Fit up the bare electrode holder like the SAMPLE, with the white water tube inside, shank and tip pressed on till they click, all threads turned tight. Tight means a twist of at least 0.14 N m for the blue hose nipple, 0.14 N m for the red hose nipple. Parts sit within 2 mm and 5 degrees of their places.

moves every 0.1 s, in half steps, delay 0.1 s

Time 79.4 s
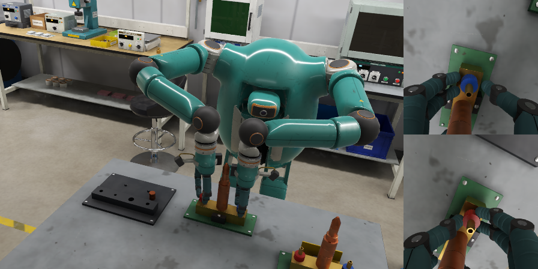C528 R515654450504600494483507598015t500483645i512514645m488515645e464586509 L541655441499600500486500401030t500524645i512477647m488477647e614596456

R500502500
hold
hold
R500500500500504500500t500518492i500486494m500485493 L500500500500504500500t500496500i500505500m500505500
R500500500500508500500t500517493i500486495m500485494 L500500500500510500500
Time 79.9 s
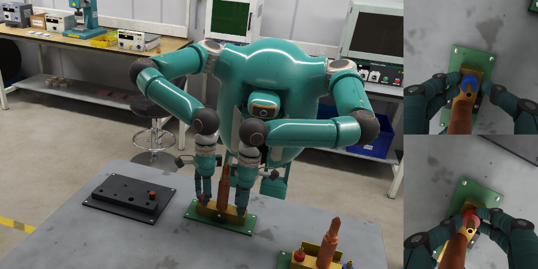C528 R515654450504600494484507598015t500483645i512514645m488515645e464586509 L541655441499600500486500401030t500524645i512477647m488477647e614596456

R500500500500516500500i500487495m500486494 L500500500500518500500t500496500i500505500m500505500
R500500500500526500500t500516493 L500500500500524500500t500496500i500504500m500504500
R500500500500532500500t500516494m500487495 L500500500500530500500t500496499i500504499m500504499
R500500500500534500500t500515494i500488495 L498500499500534500500t500485494i500512495m500512495
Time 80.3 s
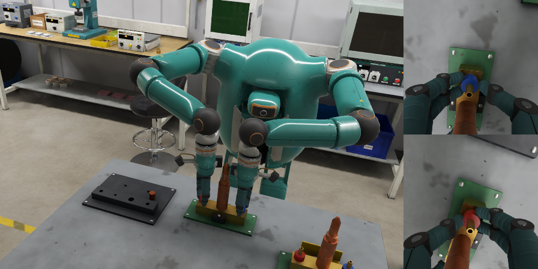C528 R515654450503600493498507600015t500482645i512514645m488515645e464586509 L541655441499600500471500404019t500519645i512482647m488483647e614596456

R500500500500534500500 L498500499498536499500t500476488i500520491m500519491
R500500500500534500500 L500500500498536499500t500478489i500519492m500518492
R500500500500536500500i500489496 L500498500500534500500i500519492
R500500500500536500500t500514494m500488495 L500498500500534500500t500477489i500520492m500518493
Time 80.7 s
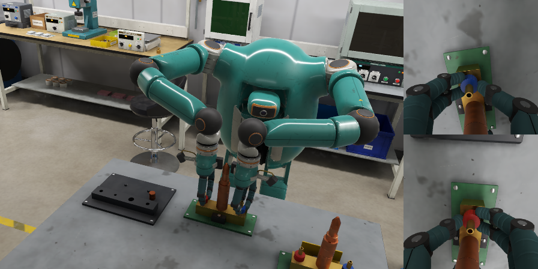C528 R515654450501600493527507596015t500482645i512514645m488515645e464585509 L540655441500600500445500417014t500516644i512484646m488485645e614595456

R500500500499534502500 L500498500500534500500
R500500500499534502500 L500498500499536502500
R500500500500536500500 L500498500499536502500
R500500500500536500500 L500498500500534500500t500478490i500519492
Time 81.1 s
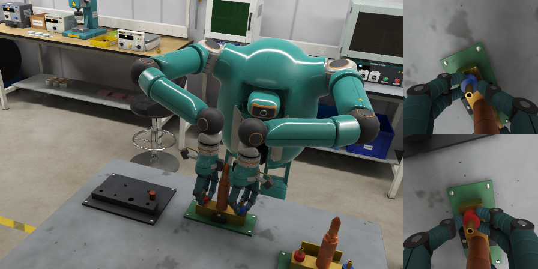C528 R515654450499600492548507587015t500482645i512514645m488515645e465585509 L540655441500600500427499432014t500516644i512484646m488485646e614595456

R500500500500536500500 L500498500500534500500t500479490i500518492m500516493
R500500500500534500500 L500498500500534500500t500480491i500517493m500516494
R500500500500534500500 L500498500500536500500t500481491m500515494
R500500500498536499500 L500498500500536500500i500516494
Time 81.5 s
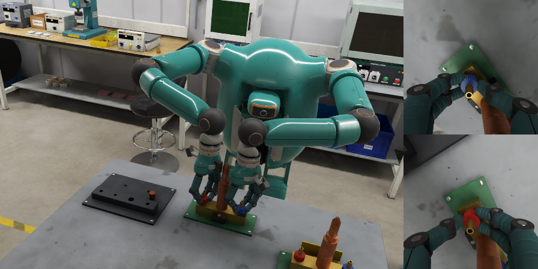C528 R515654450497600493569507572015t500482645i512514645m488515645e466585508 L540655442500600500412500452014t500516644i512484646m488485646e614595456

R500500500498536499500 L500498500499534502500t500482492m500514495
R500500500500532500500 L500498500499532502500
R500500500500520500500 L500498500500520500500t500483492i500515494
Lt500483493m500513495
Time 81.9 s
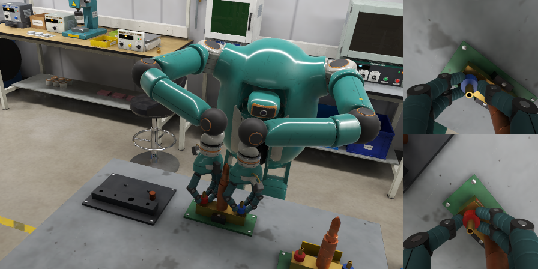C528 R515654450496600494584507553015t500482645i512514645m488515645e466585508 L540655442500600500403499475015t500516644i512484646m488485646e614594456

Lt500484493i500514495
Lm500512495
Lt500485493i500513495
Lt500485494m500511496
R500500500504498498500t500508498i500494498m500493498 Lt500492497i500507498m500506498
R499500497510496495500t500499500i500499500m500499500 L498500499500496500500t500499500i500501500m500501500
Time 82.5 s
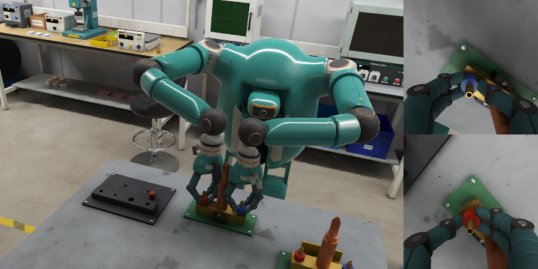C528 R515654450496600493585507552015t500482645i512514645m488515645e466585508 L540655442500600500403500476015t500517644i512484646m488485646e614594456

R499500497511494493500t500498500i500501500m500501500 L498500499500492500500t500501500i500499500m500499500
R498500499508490495500t500497500i500503500m500503500 L500500500500490500500t500503500i500497500m500498500
R498500499503466499500t500497500i500503500m500504500e501494498 L501502498500468500500t500504500i500497500m500497500
R499500497500428500500 L501502498501428498500
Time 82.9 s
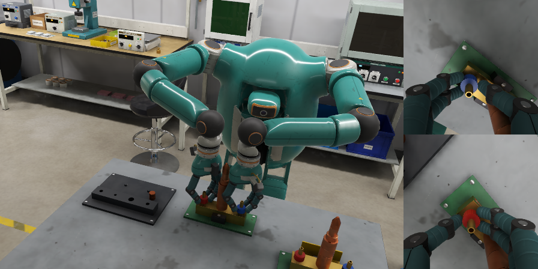C528 R515654450500600500583500556020t500480645i512517646m488517646e467586507 L540655442500600500404500471019t500519645i512482647m488483647e614594456

R501500498500400500500 L501502498501398498500t500501500
R501500498500390500500 L500500500500390500500m500499499
R503500499500388500500 L503500499500388500500t500501500i500498500m500498500
R503500499500388500500 L503500499501388498500
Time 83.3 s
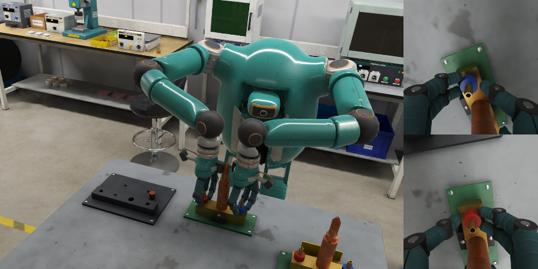C528 R515654449500600500532500595025t500477646i512519646m488519646e467586507 L540655441500600500441500419024t500521645i512480647m488481646e614595456

R502500501502388501500 L503500499501388498500
R500500500502388501500i500500499 L502502501500388500500t500501500m500498500
R500500500500412500500i500501500 L503502499500414500500
R500500500500456500500i500502500m500501500 L500500500500458500500m500499500
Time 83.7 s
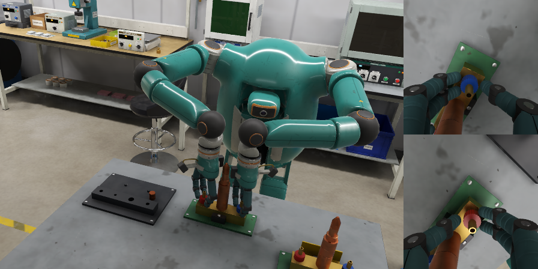C528 R515654449500600500452500587025t500477646i512519646m488520646e468587506 L541655441500600500520500402027t500522645i512478647m488479646e614596456

Ri500503501m500502500 L500498500500488500500
Rt500499500
L500500500
R500500500500502500500t500505500i500496500m500496500 L500500500500502500500t500496500i500506499m500505500
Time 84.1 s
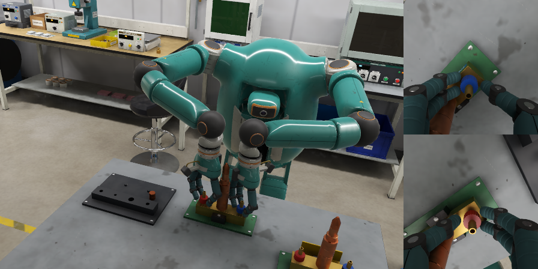C528 R515655449500600500436500576027t500477646i512521646m488521646e468587506 L541655441500600500538500408028t500523645i512478647m488478646e614597456

R500500500500506500500 L500500500500506500500i500506499
R500500500500514500500t500505500i500495500 L500500500500514500500i500505500
R500498500500522500500t500504499i500497500 L498500499500522500500t500497499i500502499m500503499
R500498500500544500500t500514494i500490496m500490496 L498500499500544500500t500485494i500512496m500512496
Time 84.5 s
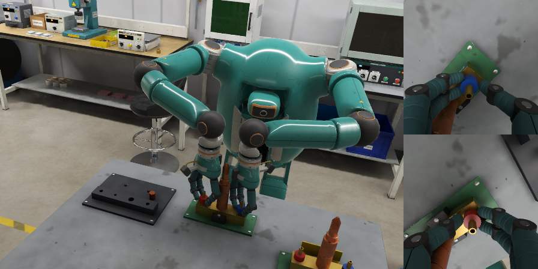C528 R515655450500600500440500580020t500481646i512518646m488518646e468587506 L541655441500600500533500406020t500519645i512482646m488482646e614597456

R498500499498576499500t500520490i500486494m500485494 L498500499500576500500t500473486i500521490m500521490
R498500499498598499500t500516492i500488495m500488495 L498500499500598500500t500470483i500526488m500524489
R498498499500606500500t500515494i500489496m500488496e500492500 L497498501499606502500t500473485i500524489m500522490
R497498501500608500500t500516494i500488496m500487496 L499498502499606502500
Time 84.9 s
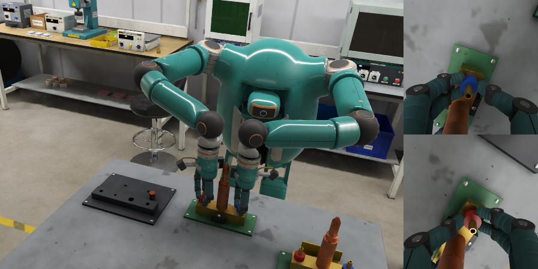C528 R515655449500600500495500600015t500484644i512516646m488517645e468586506 L541655441500600500475500403014t500515643i512484645m488485645e614596456

R499498502499608502500 L499498502499608502500t500474486i500523490m500521491
R499498502499606502500 L499498502500608500500
R499498502500606500500t500514494i500489496m500488496 L499498502500606500500t500475487i500522491
R500498500498584499500t500513495i500490497m500490497 L499498502499584502500m500520491
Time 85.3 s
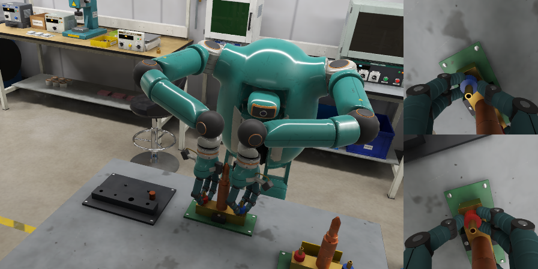C528 R515655450500600500560500580015t500484645i512516646m488517646e467586507 L540655441500600500419500442014t500516644i512484645m488485645e613595456

R500498500498542499500t500511496i500492497m500491497 L500498500499542502500
R500498500500512500500t500510496m500492497 Lt500476488i500521491m500519492
Rt500509496i500492497
Rt500508497i500493498m500493498 Lt500477488i500520491
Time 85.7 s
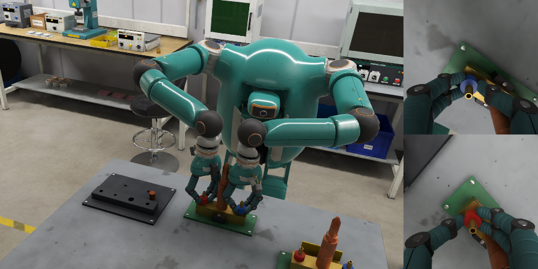C528 R514654450500600500585500552016t500484645i512516646m488517646e467586507 L540655442500600500403500476014t500516644i512484646m488485645e613594456

Ri500494498 Lt500477489i500520492m500518493
Rt500506498i500496499m500495499 Lt500483493i500515495m500514495
R501500498500496500500t500502499i500498499m500498499 L500498500500498500500t500494498i500505499m500505499
R501500498500494500500t500499500i500501500m500501500 L500498500500494500500t500501500i500499500m500499500
R500500500500492500500t500498500i500502500m500502500 L500500500500490500500t500502500i500498500m500498500
